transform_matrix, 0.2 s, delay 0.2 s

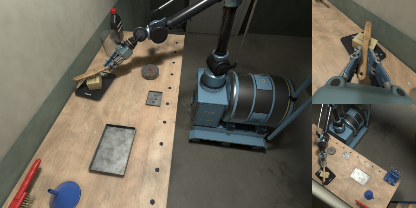R 932 327 103, 65 53 -54, 63 -78 0, 20. Camera 528 1043 735, 11 -60 -79, -99 -16 -2
matrix: 0.426 0.625 0.654 0.932 0.337 -0.780 0.527 0.327 0.839 -0.004 -0.543 0.103; gripper: 0.020

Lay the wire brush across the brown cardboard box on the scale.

matrix: 0.428 0.625 0.653 0.932 0.337 -0.781 0.526 0.327 0.839 -0.005 -0.545 0.103; gripper: 0.050
